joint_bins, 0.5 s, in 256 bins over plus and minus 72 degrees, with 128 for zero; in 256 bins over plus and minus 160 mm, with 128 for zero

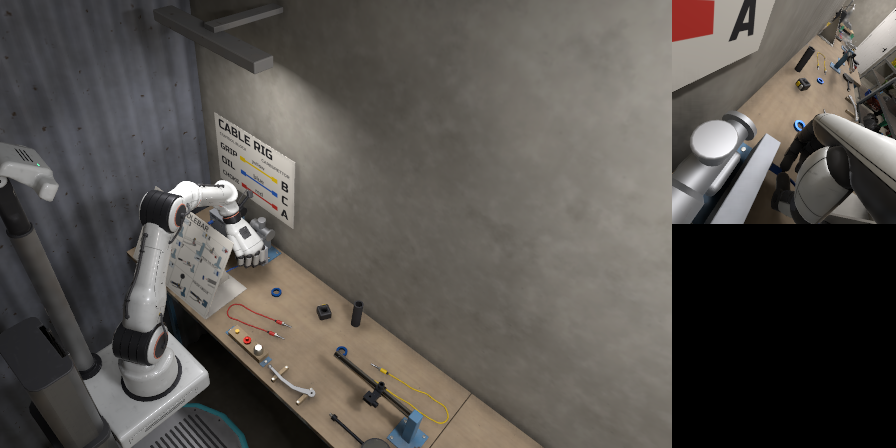R joints -29 31 96 -50 81 110, 585 179 45, 3 15 -99, 0 -99 -15, 0, tips 24 53 155, 26 79 158, 9 62 105, -14 57 94, -31 55 85. Torso joints 528. Base. Camera -222 -851 1439, 58 46 -68, 67 -74 8

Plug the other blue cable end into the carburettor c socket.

128 129 126 128 129 127 0 130 144 119 131 116 119 128 128 121 128 128 122 129 129 123 128 128 128 128
